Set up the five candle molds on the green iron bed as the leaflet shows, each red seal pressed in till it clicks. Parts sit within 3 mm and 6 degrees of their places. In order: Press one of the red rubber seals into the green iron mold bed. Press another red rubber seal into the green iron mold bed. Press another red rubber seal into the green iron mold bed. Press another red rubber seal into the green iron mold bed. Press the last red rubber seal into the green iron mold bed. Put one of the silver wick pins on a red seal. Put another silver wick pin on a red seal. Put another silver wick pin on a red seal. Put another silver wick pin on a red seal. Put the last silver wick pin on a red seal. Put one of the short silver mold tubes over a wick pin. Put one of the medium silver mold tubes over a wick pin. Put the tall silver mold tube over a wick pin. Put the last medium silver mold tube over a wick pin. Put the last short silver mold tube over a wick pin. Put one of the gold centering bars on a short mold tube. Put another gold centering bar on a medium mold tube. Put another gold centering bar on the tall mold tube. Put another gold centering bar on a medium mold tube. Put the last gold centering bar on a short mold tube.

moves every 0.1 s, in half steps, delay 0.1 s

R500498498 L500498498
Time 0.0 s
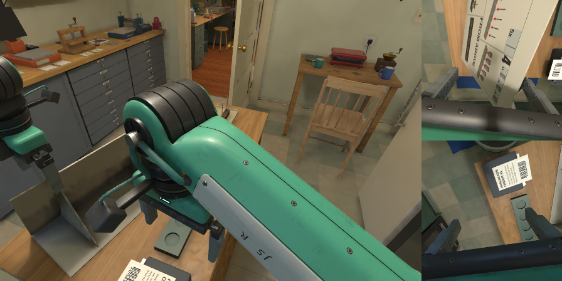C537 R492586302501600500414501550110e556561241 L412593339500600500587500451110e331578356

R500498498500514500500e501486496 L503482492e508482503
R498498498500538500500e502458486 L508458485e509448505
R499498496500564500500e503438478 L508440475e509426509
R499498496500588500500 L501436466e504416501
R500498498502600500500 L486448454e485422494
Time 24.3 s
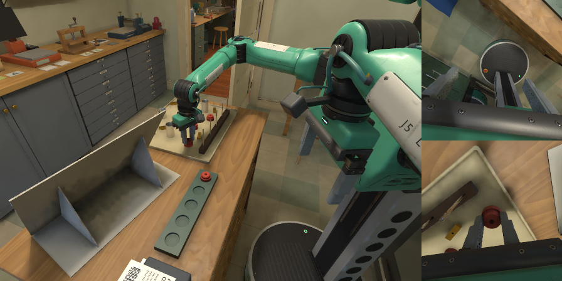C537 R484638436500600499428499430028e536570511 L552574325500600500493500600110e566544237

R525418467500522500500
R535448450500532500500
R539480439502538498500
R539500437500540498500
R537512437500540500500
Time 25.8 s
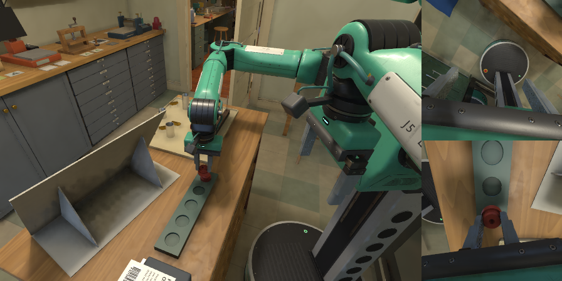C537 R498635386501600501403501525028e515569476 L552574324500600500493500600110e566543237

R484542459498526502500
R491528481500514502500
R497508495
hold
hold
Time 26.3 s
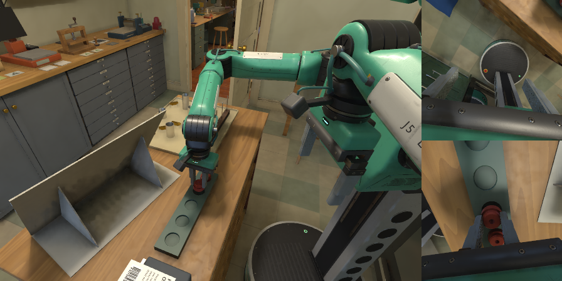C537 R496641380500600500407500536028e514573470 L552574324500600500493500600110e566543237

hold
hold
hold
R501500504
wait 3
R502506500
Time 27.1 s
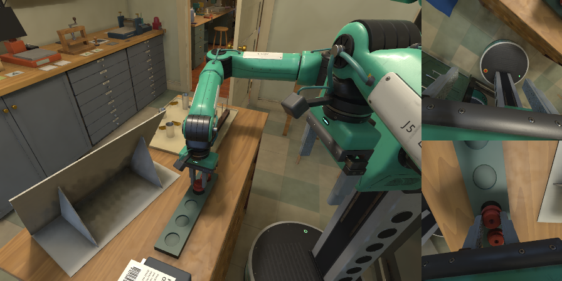C537 R496642380500600500407500536028e514573471 L552574324500600500493500600110e566543237

R502516498
R502520500
R502516500
R502516502
R502520502
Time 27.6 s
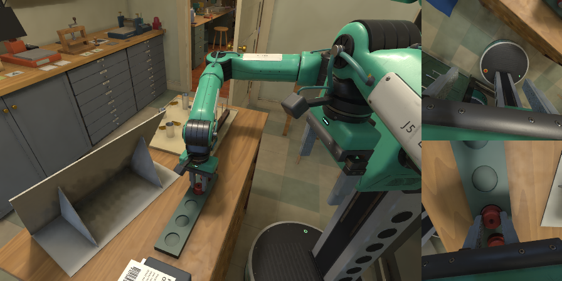C537 R496646380500600500407500536028e514575470 L552574324500600500493500600110e566543237

R501526504
R501530504
R501532504500500498500
hold
hold
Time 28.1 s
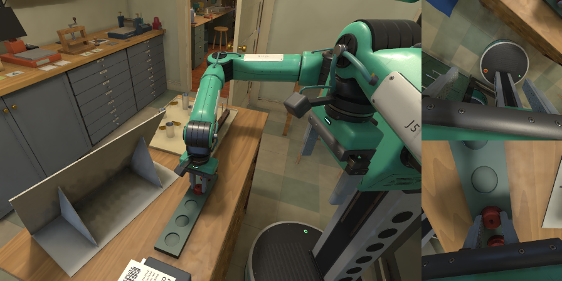C537 R496647380499600499407500537028e514576470 L553574324500600500493500600110e566543237

hold
R501520504
R501512504
R501506504
R501500504
R501498504
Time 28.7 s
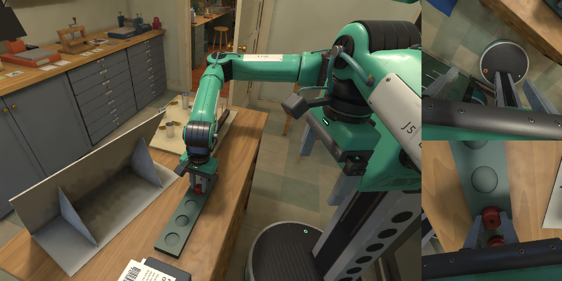C537 R496647380499600499407500537028e514576470 L552574324500600500493500600110e566544237

R501496504
R501494504
hold
hold
R501494504500500498524
hold
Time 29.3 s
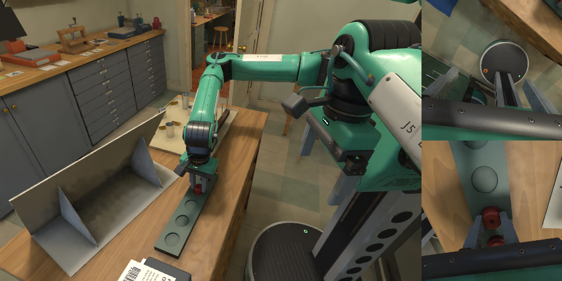C537 R496646380500600499407500536041e514576470 L552574324500600500493500600110e566543237

hold
hold
R502480500
R502444500e498464502
R503412505e498446502
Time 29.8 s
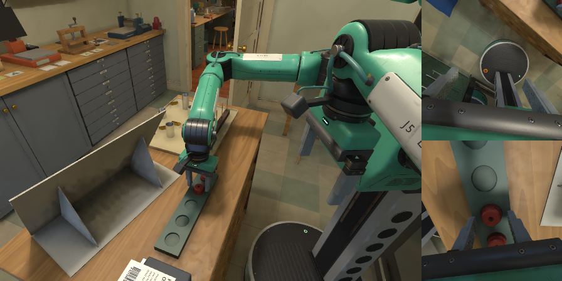C537 R496641380500600499407500536052e514572471 L552574324500600500493500600110e566543237

R503396508e503446510
R506390517
R510394532
R511402552
R510418572
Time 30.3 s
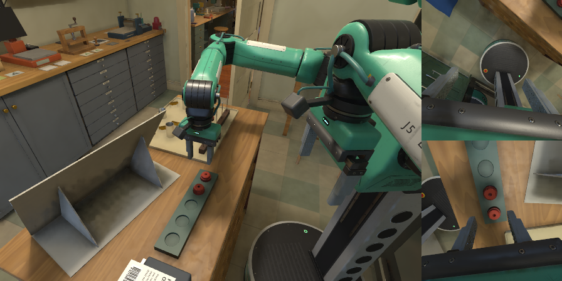C537 R497614386500600499407500537052e516558478 L552574324500600500493500600110e566544237

R505436592
R497460605502500500500
R485480609
R470492609e547502579
R457500605e545506569
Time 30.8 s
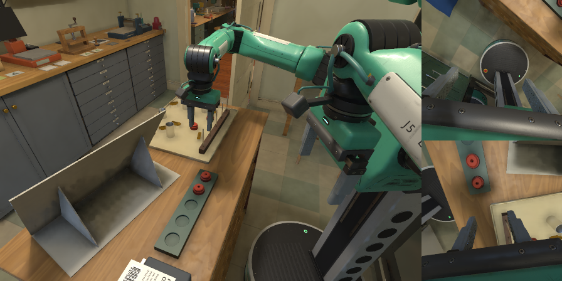C537 R495604410500600500407500536052e525555496 L552574324500600500493500600110e566544237

R448504598e537512554
R438506594e529512538
R431504587e521506525
R423504584
R420502578
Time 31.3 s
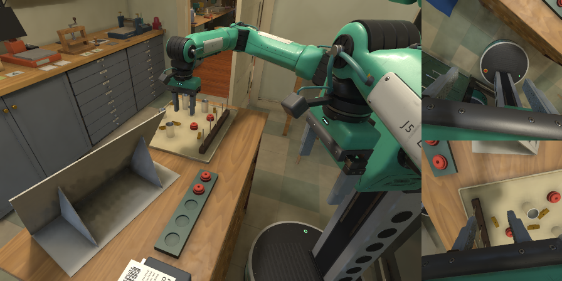C537 R479605436500600500407501536052e535557509 L552574324500600500493500600110e566544237

R417506573
R414510569
R412518562
R411530558
R416550551
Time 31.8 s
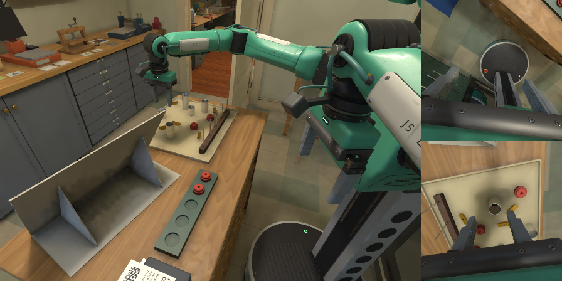C537 R456608455501600500407501537052e533559508 L552574325500600500493500600110e566544237

R427570542
R443586530
R459598520
R476600513
R489590505e491536481
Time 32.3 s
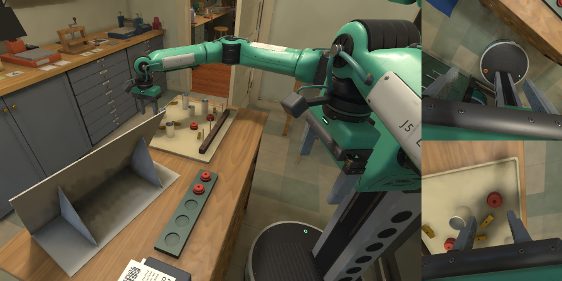C537 R439632465501600500407501537052e526570498 L552574325500600500493500600110e566544237

R496566499
R500526498
R502506498500500502500
R502496498
hold
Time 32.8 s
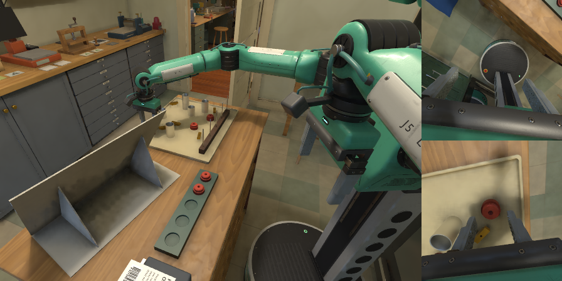C537 R439641465500600500407500536052e526574497 L552574325500600500493500600110e566543237

hold
hold
R502496498
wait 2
R502498498
hold
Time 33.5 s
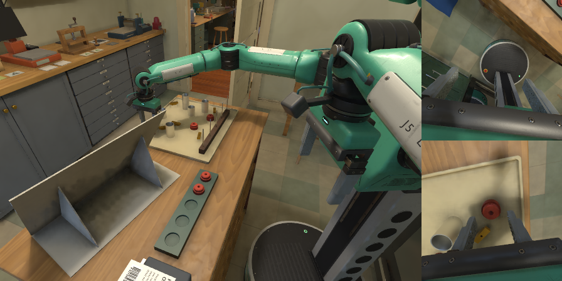C537 R439641465500600500407500536052e526573497 L552574325500600500493500600110e566544237

R502502498
R504516499
R504530499
R502530498
R502522498
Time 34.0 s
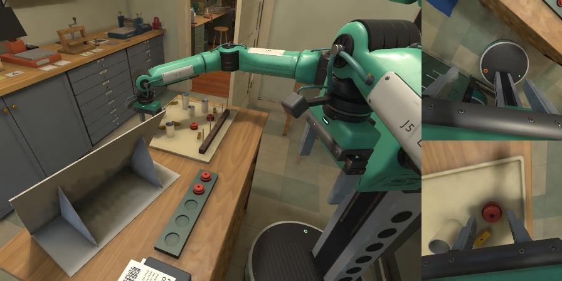C537 R439645464500600500407500536052e525576496 L552574325500600500493500600110e566544237

R502510498
hold
R502498500
hold
R502498500500500500460
R502498498500500500460
R504498499500500500460
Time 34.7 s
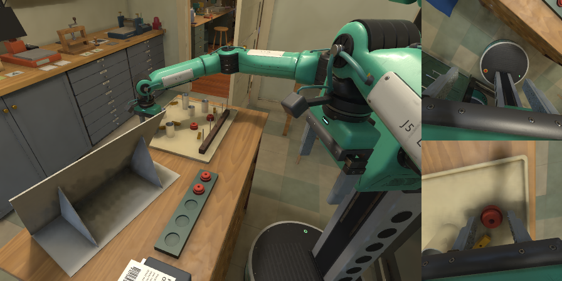C537 R439648464500600500407500536052e525577496 L552574325500600500493500600110e566544237

hold
hold
R502498500500500500460
hold
hold
R502492500
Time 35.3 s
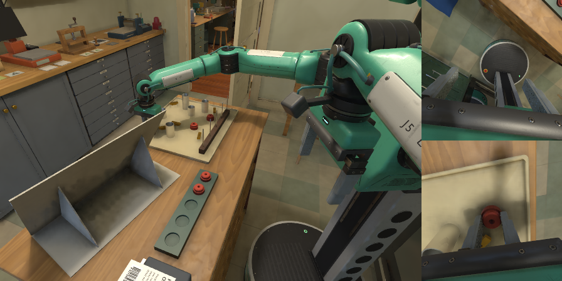C537 R439648464500600500407500536030e525577496 L552574324500600500493500600110e566544237

R502462500
R502426500
R506400499
R513390496
R524390489
